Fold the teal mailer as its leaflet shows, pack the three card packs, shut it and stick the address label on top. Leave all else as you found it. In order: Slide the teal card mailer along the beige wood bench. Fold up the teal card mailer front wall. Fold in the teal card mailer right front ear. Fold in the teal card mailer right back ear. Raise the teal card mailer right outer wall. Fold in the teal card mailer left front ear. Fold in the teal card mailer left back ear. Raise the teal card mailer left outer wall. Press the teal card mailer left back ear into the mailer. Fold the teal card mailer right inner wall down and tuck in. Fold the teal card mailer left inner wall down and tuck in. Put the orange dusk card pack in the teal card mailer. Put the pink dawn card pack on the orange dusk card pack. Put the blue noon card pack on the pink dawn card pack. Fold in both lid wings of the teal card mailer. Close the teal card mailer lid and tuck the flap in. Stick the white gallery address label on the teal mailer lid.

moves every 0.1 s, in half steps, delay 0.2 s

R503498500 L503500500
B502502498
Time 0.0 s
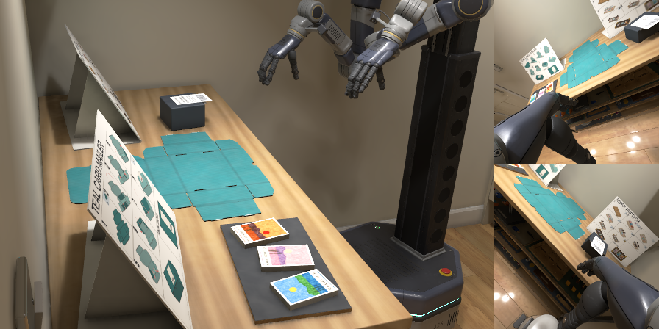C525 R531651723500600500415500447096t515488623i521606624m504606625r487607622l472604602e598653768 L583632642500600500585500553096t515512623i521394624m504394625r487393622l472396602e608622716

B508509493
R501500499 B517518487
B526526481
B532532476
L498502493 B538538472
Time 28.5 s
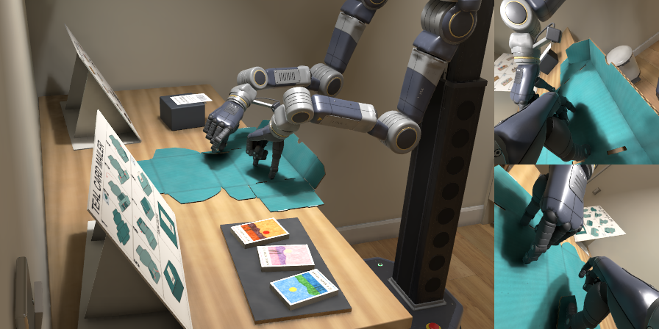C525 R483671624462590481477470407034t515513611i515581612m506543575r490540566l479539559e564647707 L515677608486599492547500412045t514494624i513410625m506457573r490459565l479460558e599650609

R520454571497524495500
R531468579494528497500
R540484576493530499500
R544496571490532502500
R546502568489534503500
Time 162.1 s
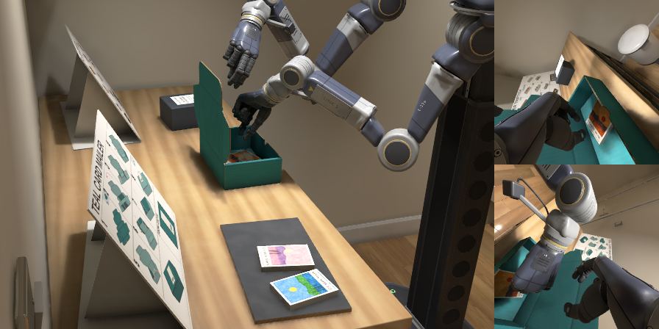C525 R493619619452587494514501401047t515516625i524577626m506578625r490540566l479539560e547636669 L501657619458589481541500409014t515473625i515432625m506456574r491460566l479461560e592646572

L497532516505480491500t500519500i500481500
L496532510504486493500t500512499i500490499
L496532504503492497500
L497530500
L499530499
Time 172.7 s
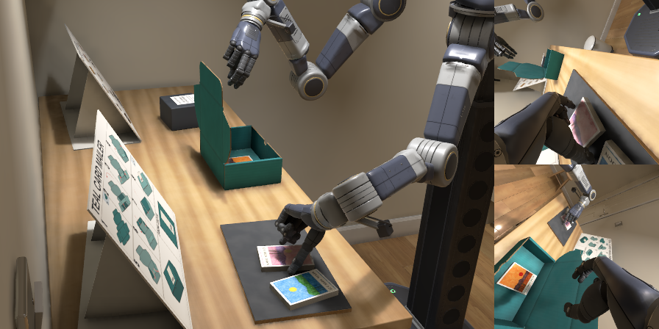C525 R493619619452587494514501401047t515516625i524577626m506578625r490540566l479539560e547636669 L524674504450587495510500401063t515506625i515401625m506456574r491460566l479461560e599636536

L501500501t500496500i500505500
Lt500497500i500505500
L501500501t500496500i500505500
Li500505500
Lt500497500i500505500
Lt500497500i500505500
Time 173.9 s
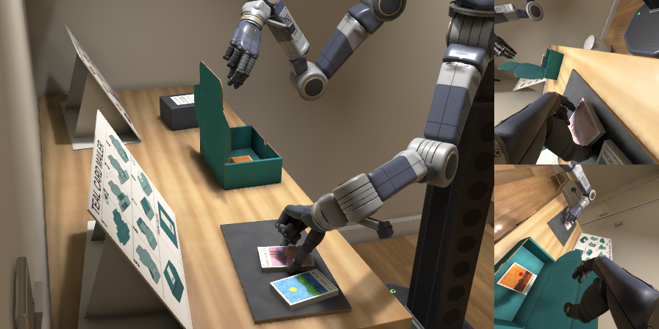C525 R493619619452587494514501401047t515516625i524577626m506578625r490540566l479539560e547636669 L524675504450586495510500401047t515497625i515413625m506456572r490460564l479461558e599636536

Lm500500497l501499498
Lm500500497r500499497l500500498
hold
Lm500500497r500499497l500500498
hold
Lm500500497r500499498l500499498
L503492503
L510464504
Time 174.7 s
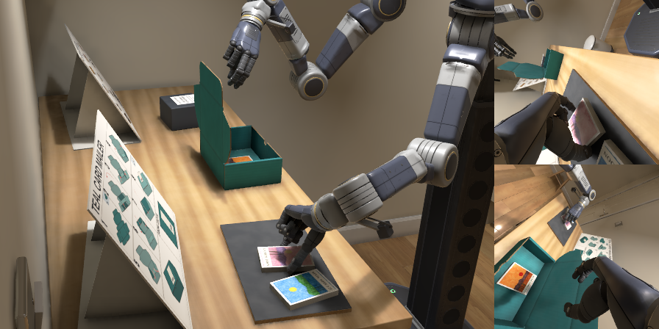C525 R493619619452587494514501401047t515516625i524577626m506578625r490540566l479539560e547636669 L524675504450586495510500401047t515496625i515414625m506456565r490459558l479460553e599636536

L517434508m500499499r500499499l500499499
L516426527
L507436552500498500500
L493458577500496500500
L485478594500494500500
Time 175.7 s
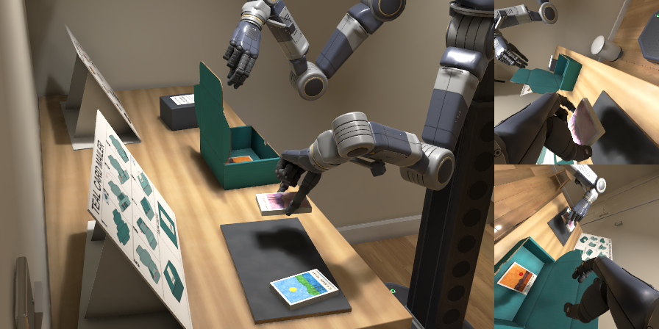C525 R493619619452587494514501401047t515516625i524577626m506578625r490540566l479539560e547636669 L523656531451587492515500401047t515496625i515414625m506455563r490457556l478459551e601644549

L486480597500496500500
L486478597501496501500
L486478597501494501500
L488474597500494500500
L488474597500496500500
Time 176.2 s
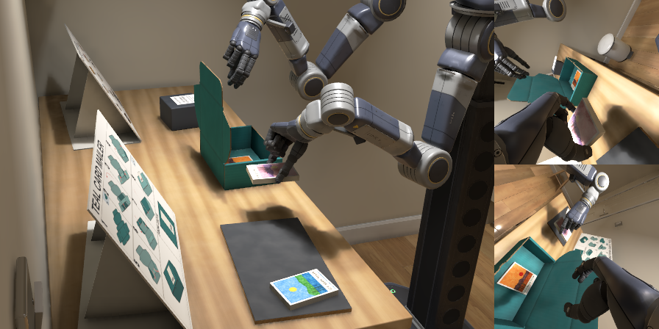C525 R493619619452587494514501401047t515516625i524577626m506578625r490540566l479539560e547636669 L518652555451587490520500402047t515496625i515414625m506455563r490457556l478459551e603648558

L484482596501496501500
L481492596501494501500
L477504595500494500500
L473512594499496501500
L471520592500496503500
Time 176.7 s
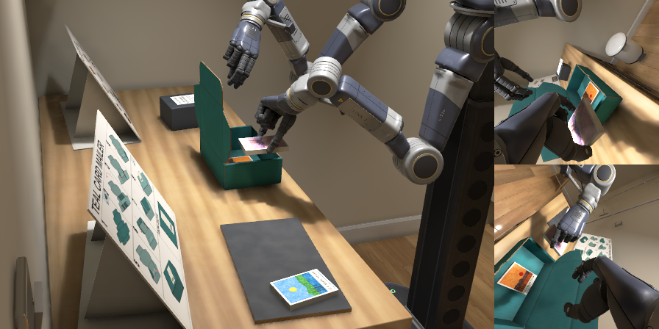C525 R493619619452587494514501401047t515516625i524577626m506578625r490540566l479539560e547636669 L513647585452587487526500403047t515496625i515414625m506455563r490457556l478459551e600648563

L470524591501494501500
L468526590500494500500
L469526582500496500500
L481516548501498501500
L495504514
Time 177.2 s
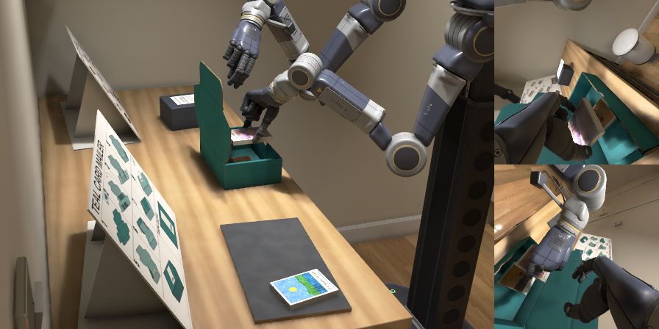C525 R493619619452587494514501401047t515516625i524577626m506578625r490540566l479539560e547636669 L504652611453587484531499405047t515496625i515414625m506455563r490457556l478459551e594647569

hold
hold
hold
hold
hold
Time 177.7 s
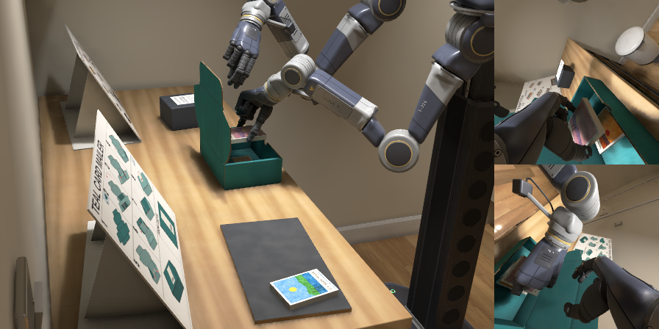C525 R493619619452587494514501401047t515516625i524577626m506578625r490540566l479539560e547636669 L502655618453587484532500405047t515496625i515414625m506455563r490457556l478459551e592646571

hold
L503498497
L504498496
hold
hold
hold
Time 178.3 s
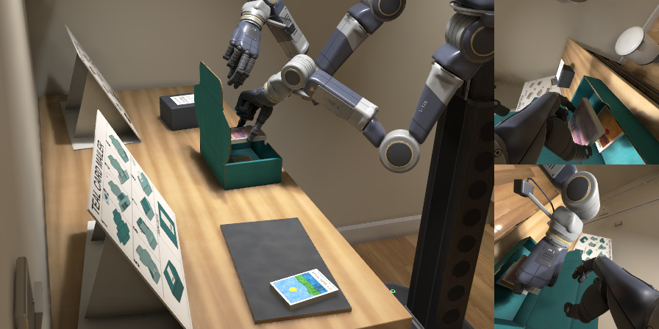C525 R493619619452587494514501401047t515516625i524577626m506578625r490540566l479539560e547636669 L502655617453587484532500405047t515496625i515414625m506455563r490457556l478459551e592646571

L490532493
L478564488
L480568490
L490556493
L497544497
L500532500
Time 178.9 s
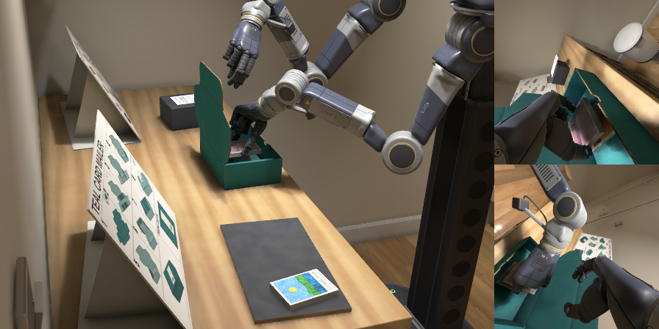C525 R493619619452587494514501401047t515516625i524577626m506578625r490540566l479539560e547636669 L498666615453587484532500405047t515496625i515414625m506455563r490457556l478459551e594647570

L503516500
L503504500
hold
hold
Lt500491500i501509500
Lt501500500i500501500
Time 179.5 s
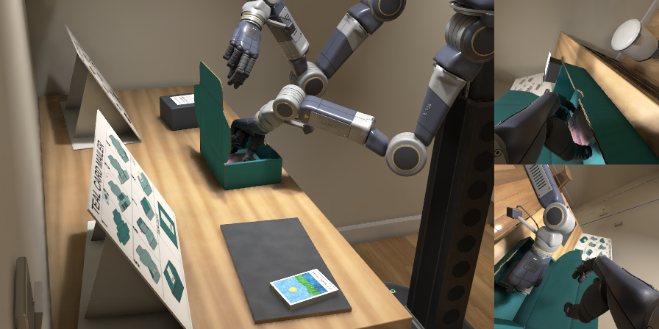C525 R493619619452587494514501401047t515516625i524577626m506578625r490540566l479539560e547636669 L497673615453587484532500405049t515497624i515413625m506455563r490457556l478459551e596648570

Lt500502500i500499500
Lt500502500i500497500
Lt500503500i500497500
Lt500507500i500490500m500501503r500501502l500501501
Lt500507500i500490500m500501507r500503503l501503503
Lt500503500m500502507r500502506l501502505
Lm500500506r500501504
Lm500500505r500500503
Lr500500502l500500502
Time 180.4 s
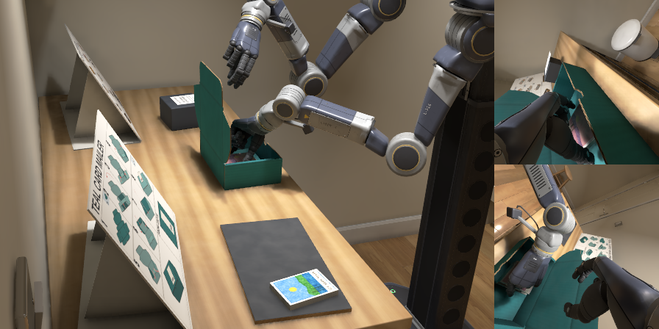C525 R493619619452587494514501401047t515516625i524577626m506578625r490540566l479539560e547636669 L497673615453587484532500405063t515506624i515400625m506457569r490460559l479461554e596648570

Lt500501500r500500502
L509480502r500500502l500500502
L517446505r500500502
L523424502m500500501r500500502l501500502
L526420491
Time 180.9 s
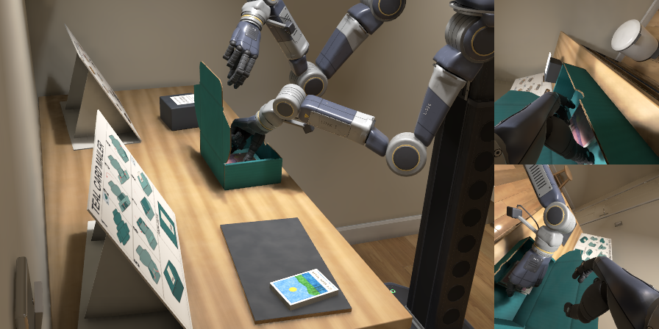C525 R493619619452587494514501401047t515516625i524577626m506578625r490540566l479539560e547636669 L498672615453587484532500405063t515506625i515400625m506457574r490460564l478461557e596648570

L526438465500498500500
L526470429
L525494407500498500500
L524502401500496500500
L524504401
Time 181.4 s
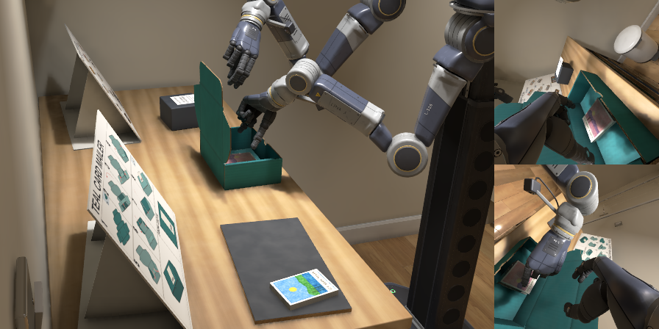C525 R493619619452587494514501401047t515516625i524577626m506578625r490540566l479539560e547636669 L504655607452587484533500406063t515506625i515400625m506457574r490460566l479461559e597648568

L523504402499496499500
L523502402
L523504402499496499500
L523504402
L524502401500498500500
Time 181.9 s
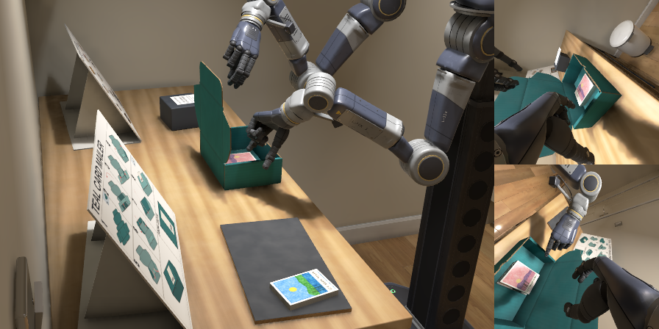C525 R493619619452587494514501401047t515516625i524577626m506578625r490540566l479539560e547636669 L510656579453587482536500407063t515506625i515400625m506457574r490460566l479461559e605650565

L524502401500496500500
L523502402
L522502404500496500500
L523504402
L523504402499496499500
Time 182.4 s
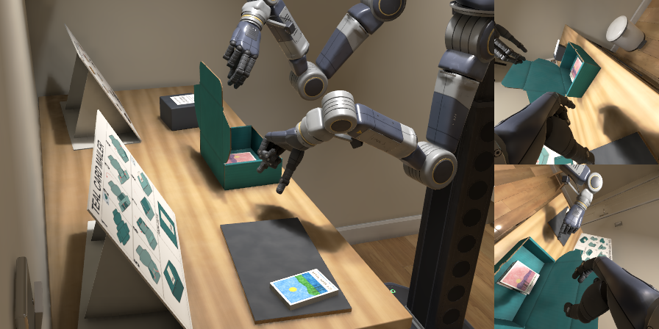C525 R493619619452587494514501401047t515516625i524577626m506578625r490540566l479539560e547636669 L516657554454587481538500408063t515506625i515400625m506457574r490460566l479461559e607650561

L523502402
L523502402500496500500
L523502402500496500500
L523502402
L523502402499496499500
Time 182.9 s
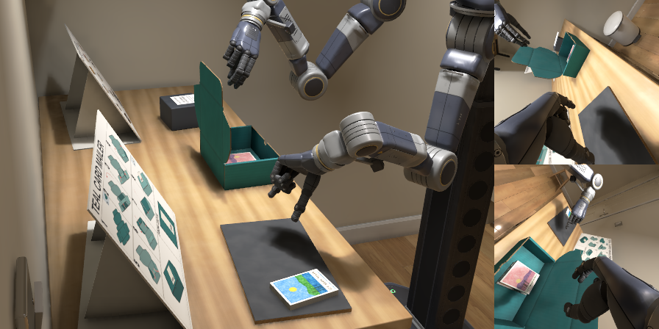C525 R493619619452587494514501401047t515516625i524577626m506578625r490540566l479539560e547636669 L523658524454587480541501409063t515506625i515400625m506457574r490460566l479461559e605647552

L524502404
L524502404499496501500
L524500404499496501500
L522500404499496499500
L517500427
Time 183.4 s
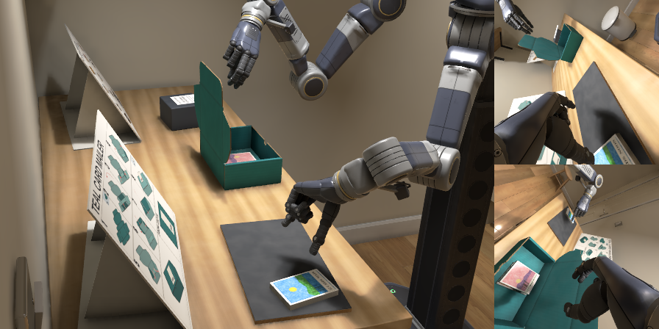C525 R493619619452587494514501401047t515516625i524577626m506578625r490540566l479539560e547636669 L529660496455587479544501410063t515506625i515400625m506457574r490460566l479461559e602640539

L510500468
hold
hold
hold
hold
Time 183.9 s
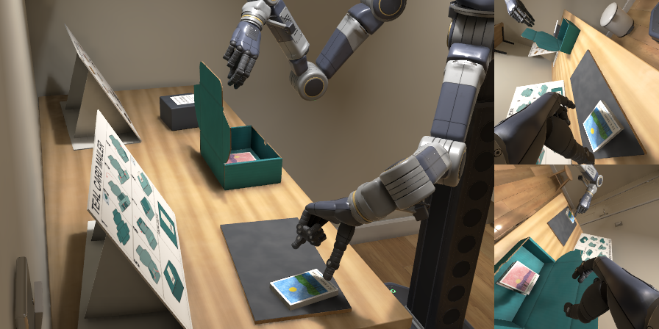C525 R493619619452587494514501401047t515516625i524577626m506578625r490540566l479539560e547636669 L532660480455587478545500411063t515506625i515400625m506457574r490460566l479461559e601632529

L502498504
L500498506
hold
hold
hold
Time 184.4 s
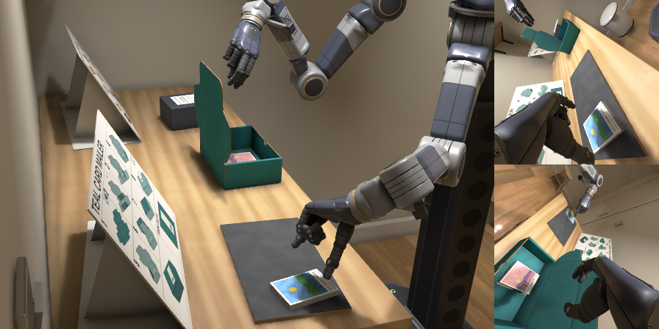C525 R493619619452587494514501401047t515516625i524577626m506578625r490540566l479539560e547636669 L532660481456587477545500411063t515506625i515400625m506457574r490460566l479461559e601633530

L501522501
L501546499
L500548497
L500542497
L500536500
L499528501
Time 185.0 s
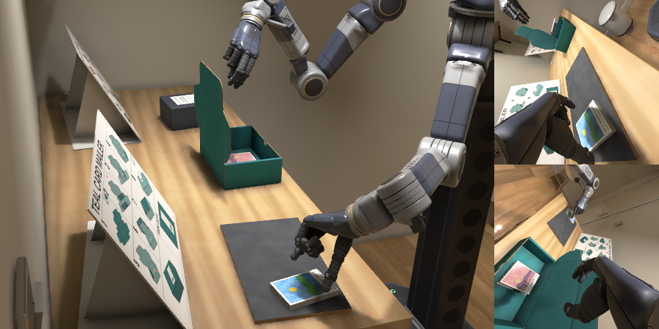C525 R493619619452587494514501401047t515516625i524577626m506578625r490540566l479539560e547636669 L532668480456587477545500411063t515506625i515400625m506457574r490460566l479461559e601634530

L499514501
L500502503
hold
hold
hold
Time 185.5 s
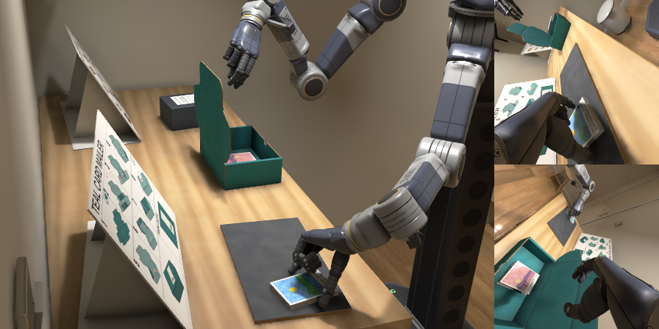C525 R493619619452587494514501401047t515516625i524577626m506578625r490540566l479539560e547636669 L532675480456587477545500411063t515506625i515400625m506457574r490460566l479461559e601634531

L501498501
Lt500496500i500506500
L501498501
L501500501t500496500
Lt500497500i500505500
Lt500496500i500505500
L502498504i500505500
Lt500497500i500505500
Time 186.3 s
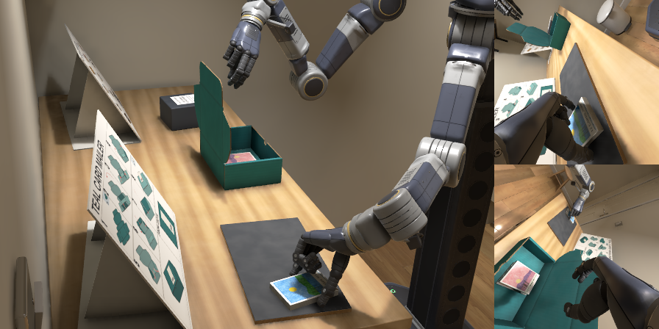C525 R493619619452587494514501401047t515516625i524577626m506578625r490540566l479539560e547636669 L532675480456587477545500411054t515501625i515407625m506457574r490460566l479461559e601634531

Lt500497500i500505500
Li500503500
Lt500491500i501509500m500500498r500500498l500499498
Lt500484501i501516500m500500497r500500497l500500497
Lt500482500i501518499m500500497
Lt501481500i501519499m500500497r500500497l501500498
Lm500500497r500500497l501499498
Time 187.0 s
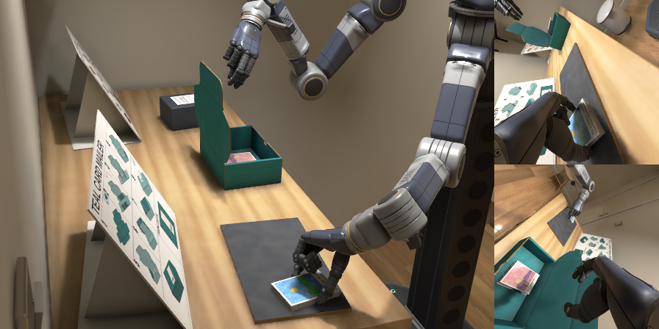C525 R493619619452587494514501401047t515516625i524577626m506578625r490540566l479539560e547636669 L532675480456587477545500411047t515497625i515413625m506457573r490460564l479461558e601634531

Lm500500497l501499498
L501498501m500500497r500500497l500500498
hold
Lm500500497r500499497l500500498
hold
Lm500500497r499499498l500499498
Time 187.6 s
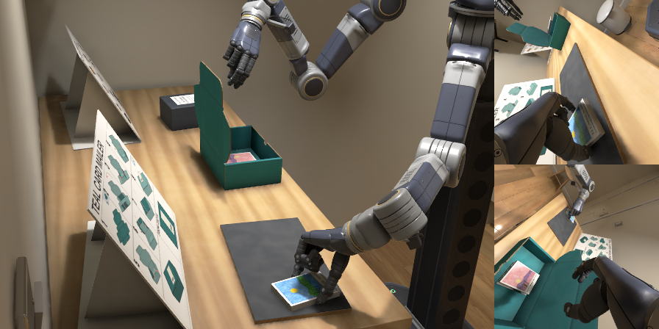C525 R493619619452587494514501401047t515516625i524577626m506578625r490540566l479539560e547636669 L532675480456587477545500411047t515497625i515414625m506457567r491460558l479460553e601634531

L506480505
L513446509
L513426522m500499499r500498499l500499499
L507428544
L498448568
L486470587500502500500
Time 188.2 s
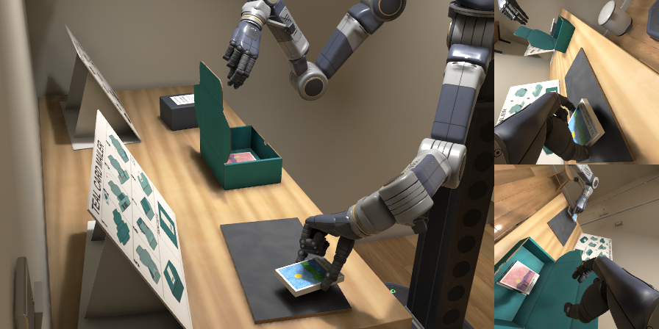C525 R493619619452587494514501401047t515516625i524577626m506578625r490540566l479539560e547636669 L533665482456587477546500411047t515497625i515414625m506456563r490458556l478459551e602635532

L480484597500504500500
L479486599501504501500
L479486599501504501500
L480486597500504500500
L480486597500504500500
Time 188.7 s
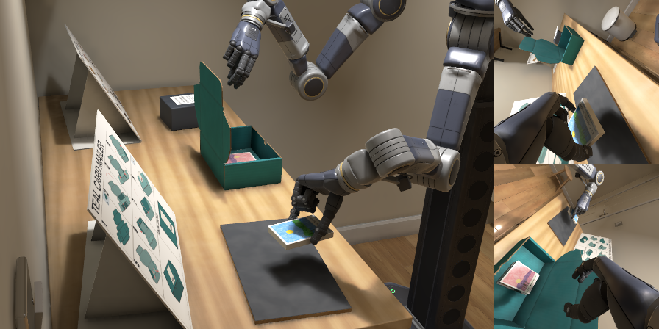C525 R493619619452587494514501401047t515516625i524577626m506578625r490540566l479539560e547636669 L530657502455587478544500410047t515497625i515414625m506456563r490457556l478459551e603643544

L481486599
L483484600500504500500
L484482599
L486482597501504501500
L487482596501504501500
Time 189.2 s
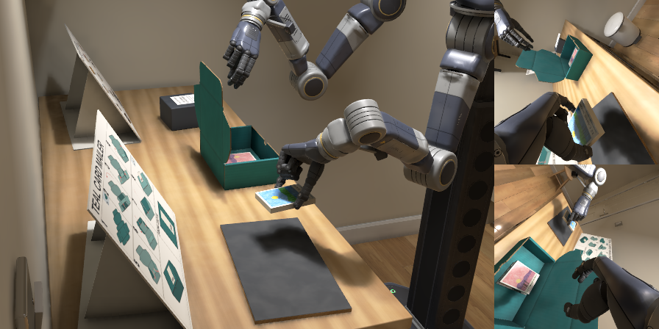C525 R493619619452587494514501401047t515516625i524577626m506578625r490540566l479539560e547636669 L524653532455587479541499409047t515497625i515414625m506456563r490457556l478459551e605648555

L488482597
L487482598500504500500
L487484598
L484490599501504501500
L480496597
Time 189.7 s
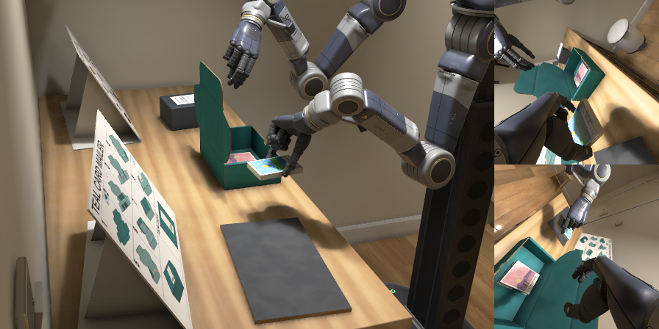C525 R493619619452587494514501401047t515516625i524577626m506578625r490540566l479539560e547636669 L519648560454587481538500408047t515497625i515414625m506456563r490457556l478459551e606650562

L476502596500504500500
L474508595
L473512594501504501500
L470516594
L468518592499504501500
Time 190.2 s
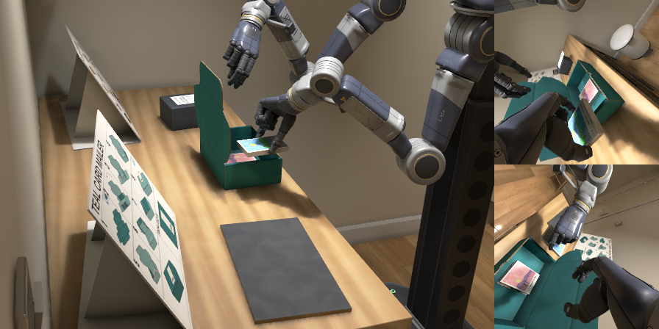C525 R493619619452587494514501401047t515516625i524577626m506578625r490540566l479539560e547636669 L513648587454587482535499407047t515497625i515414625m506456563r490457556l478459551e602649565

L470518591499504501500
L468520590
L476514569501502501500
L490504532
hold
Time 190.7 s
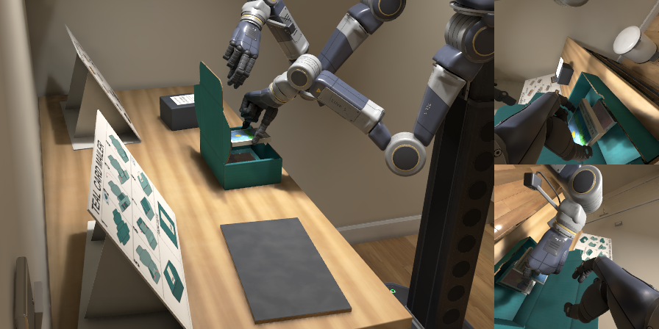C525 R493619619452587494514501401047t515516625i524577626m506578625r490540566l479539560e547636669 L504654613453587483533499406047t515497625i515414625m506456563r490457556l478459551e594647570

hold
hold
Lt500481499i502518499m500499500
L501500499
L501500496
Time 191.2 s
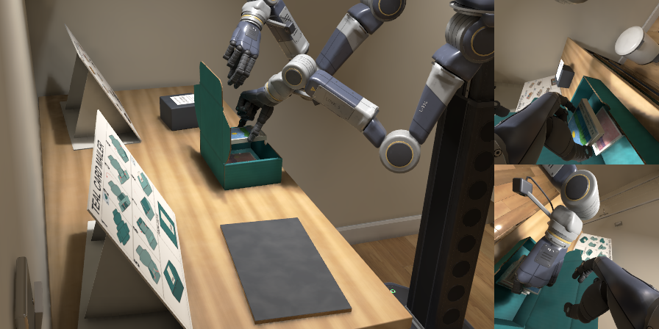C525 R493619619452587494514501401047t515516625i524577626m506578625r490540566l479539560e547636669 L502655617453587484532500405047t515497625i515414625m506456563r490457556l478459551e592646571

hold
L504498498
hold
L503498500
L494510497
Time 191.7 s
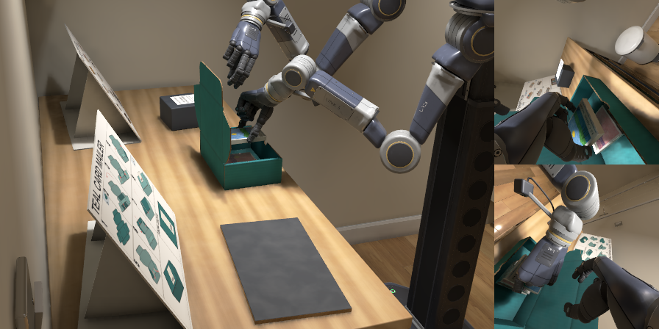C525 R493619619452587494514501401047t515516625i524577626m506578625r490540566l479539560e547636669 L502655616453587484532500405048t515497624i516414625m506455563r490457556l478459551e592646570

L480536493
L475554491
L484550494
L493540496
L499532499
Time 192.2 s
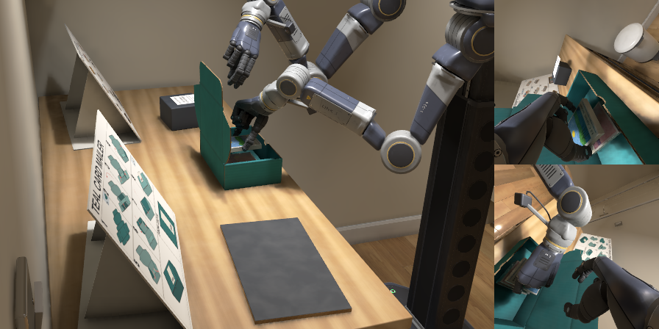C525 R493619619452587494514501401047t515516625i524577626m506578625r490540566l479539560e547636669 L498662615453587484532500405048t515497624i516414625m506455563r490457556l478459551e593646570

L503522500
L503510500t502481500
hold
hold
hold
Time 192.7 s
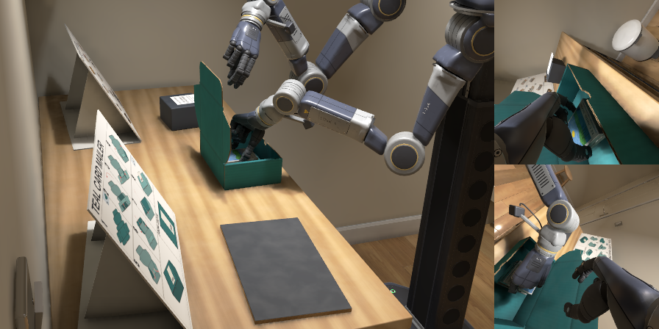C525 R493619619452587494514501401047t515516625i524577626m506578625r490540566l479539560e547636669 L497670615453587484532500405048t515497624i516414625m506455563r490457556l478459551e595647570

hold
hold
L504500501
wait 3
R520486510490498505500 Lt501490500i500510500
R537474522482496508500 Lt500499500i500501500
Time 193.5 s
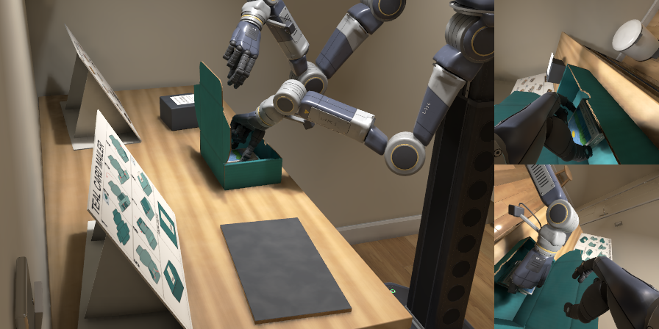C525 R493619619452587494514501401047t515516625i524577626m506578625r490540566l479539560e547636669 L497670615452587484532500405048t515497625i515414625m506455563r490457556l478459551e595647570

R542470525479494508500 Lt500501500i500499500
R539472522479494508500 L504494501t500502500i500498500
R523484513488496505500 L510466504t500503500i500497500
L520434507t500507500i500491500m500501502r500501502l500501501
L530420508t500507500i500489500m500501505r500502504l500501503
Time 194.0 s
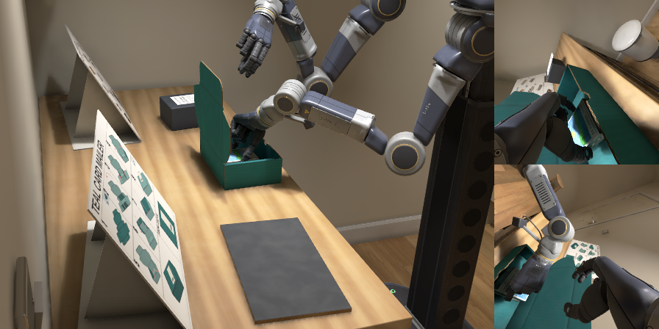C525 R501613624447582479518487403047t515516625i524577626m506578625r490540566l479539560e553640672 L498670615453587484532500405051t515499624i515412625m506455563r490457556l478459551e595647570

L534418507t500504500m500500506r500501503l501502506
L541420502i500498500m500500506r500501506
L548428489499502501500m500500505
R503498500 L548450455497502503500m500501505r500501504l500500502
L545476425497502503500l500500502
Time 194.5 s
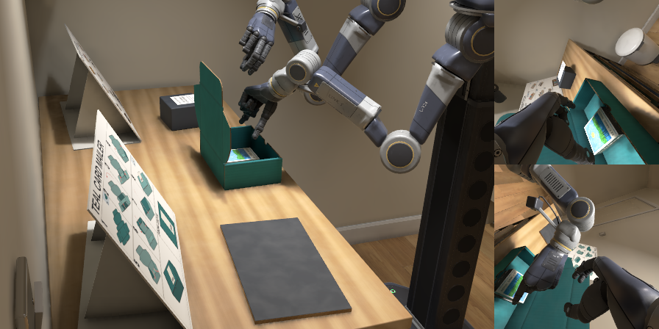C525 R502613624447582477519485403047t515516625i524577626m506578625r490540566l479539560e553640672 L504651617452586484532500405064t515506624i515400625m506456568r490459559l478461555e592646570

L542492411497504503500r500500502
L540498407497504503500r500500502l500500502
L537500407496504504500
L537502407496504504500
L539502409496504504500
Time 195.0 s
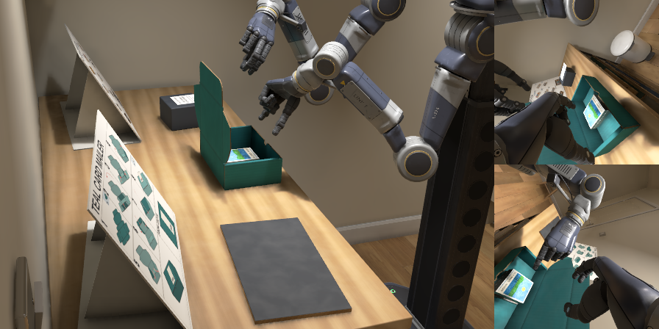C525 R502613624447582477519485403047t515516625i524577626m506578625r490540566l479539560e553640672 L517642598449584484529499404063t515506624i515401626m506457574r490460565l478461559e601649567

L535500416497504506500
L521500449
L508500483
hold
hold
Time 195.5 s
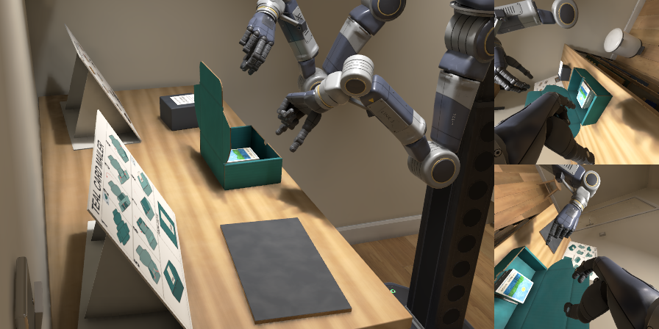C525 R502613624447582477519485403047t515516625i524577626m506578625r490540566l479539560e553640672 L526642576444581484525499403063t515506624i515401626m506457574r490460566l478461560e611652566

hold
hold
hold
R503498500
R503498500
hold
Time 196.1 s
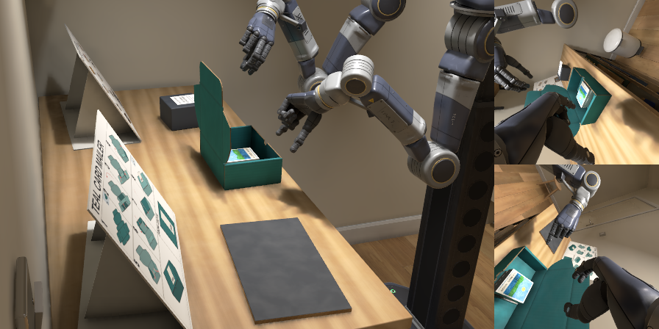C525 R502613624447582478519485403047t515516625i524577626m506578625r490540566l479539560e553640672 L526642576444581484526498403063t515506624i515401626m506457574r490460566l478461560e611652566

hold
B502496501
B508486503
R500500503499500499500 B515472507
B521461510
B524457510
B522459509
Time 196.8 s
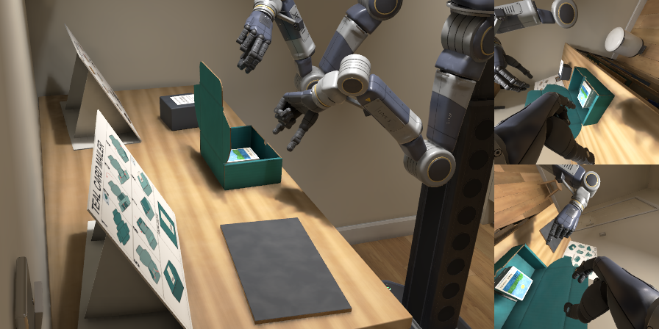C525 R498612626447581477520486403047t515516625i524577626m506578625r490540566l479539560e548640676 L523642578444581483527499404063t515506624i515401626m506457574r490460566l478461560e606652570

B517467508
B511480505
hold
hold
hold
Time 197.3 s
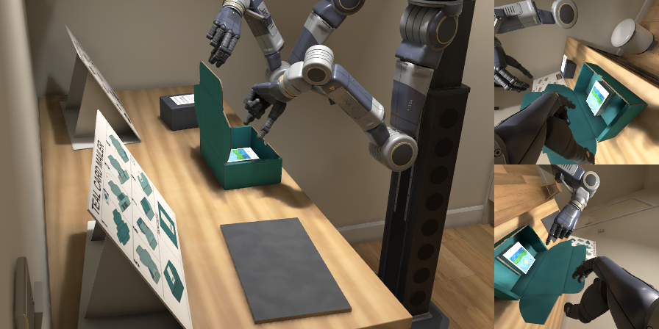C525 R480613640449582474523484404047t515516625i524577626m506578625r490540566l479539560e530640689 L507642593445582481530497405063t515506624i515401626m506457574r490460566l478461560e593652586

hold
L496500507499500499500
hold
hold
hold
